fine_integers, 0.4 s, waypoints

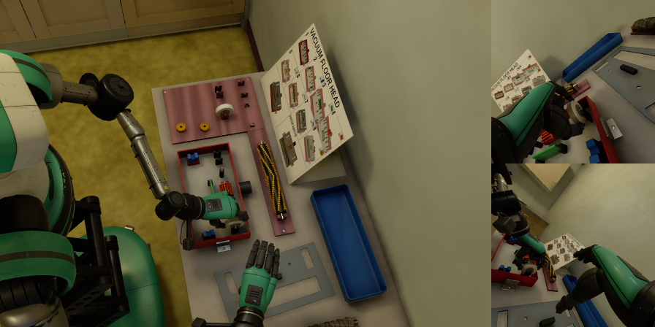R 481 -224 950, 32 56 -77, 36 67 64, 96, tips 15 -12 123, 21 106 124, 4 106 125, -13 107 122, -28 104 102. L 479 -51 820, 30 -1 -95, -95 3 -30, 30, tips 15 -18 124, 16 -81 125, 6 -44 64, -10 -42 56, -22 -42 51. Base. Camera 295 -560 2171, 17 44 -88, 96 -27 5
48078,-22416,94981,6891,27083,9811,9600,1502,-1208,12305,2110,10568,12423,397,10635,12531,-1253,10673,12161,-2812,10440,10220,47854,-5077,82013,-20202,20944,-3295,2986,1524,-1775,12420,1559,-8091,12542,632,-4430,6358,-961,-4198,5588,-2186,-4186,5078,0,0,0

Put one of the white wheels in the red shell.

48067,-22415,94985,6953,27064,9738,9600,1492,-1200,12307,2112,10562,12425,393,10631,12533,-1256,10666,12164,-2813,10435,10224,47779,-5064,80811,-20202,20947,-3295,1552,1616,-3012,12232,1605,-7050,12436,633,-4438,6359,-971,-4216,5575,-2148,-4167,5145,0,-8,0
